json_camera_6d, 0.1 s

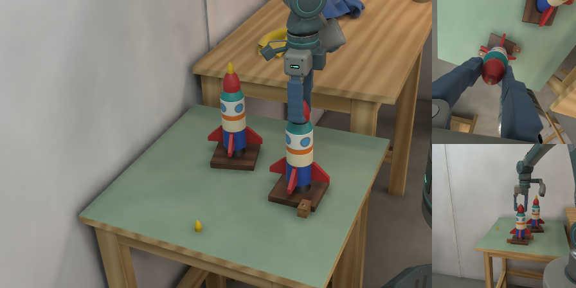R 185 -77 1234, 8 84 54, 37 -52 77, 40. Base. Camera 823, -7 -84 -54
{"arm": {"position": [0.185, -0.077, 1.234], "rotation": [-0.924, -0.142, 0.354, 0.374, -0.523, 0.766], "gripper": 0.040}, "base": [0.000, 0.000, 0.000]}

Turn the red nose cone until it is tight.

{"arm": {"position": [0.186, -0.076, 1.233], "rotation": [-0.894, -0.180, 0.411, 0.442, -0.511, 0.737], "gripper": 0.032}, "base": [0.000, 0.000, 0.000]}
